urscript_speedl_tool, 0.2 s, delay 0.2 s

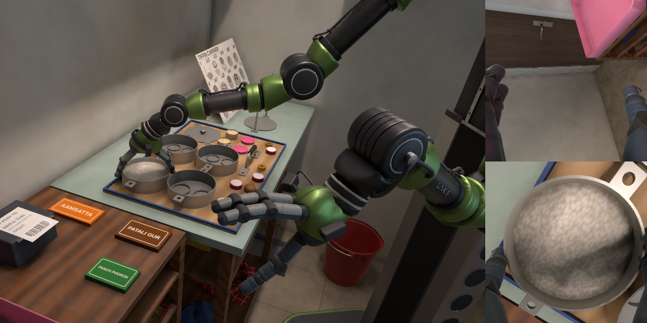R -223 620 976, -11 97 22, 93 2 37, 126, tips 0 -74 145, 12 84 141, -12 84 140. L 37 339 367, -87 34 -36, 31 94 13, 126, tips 0 75 145, 12 -74 147, -12 -74 147. Base. Camera 663, 6 49 87, 99 -12 0

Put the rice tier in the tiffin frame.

speedl(in_tool([0.000, 0.000, 0.000, 0.00, 0.00, 0.00]), a=5) # right
rq_move(13) # right
set_thumb([0.000, 0.034, 0.003]) # right
set_index([0.000, -0.024, 0.005]) # right
set_middle([0.000, -0.023, 0.006]) # right
speedl(in_tool([0.000, 0.000, 0.000, 0.00, 0.00, 0.00]), a=5) # left
rq_move(0) # left
set_thumb([0.000, 0.000, 0.000]) # left
set_index([0.000, 0.000, 0.000]) # left
set_middle([0.000, 0.000, 0.000]) # left
set_base([0.000, 0.000, 0.00])
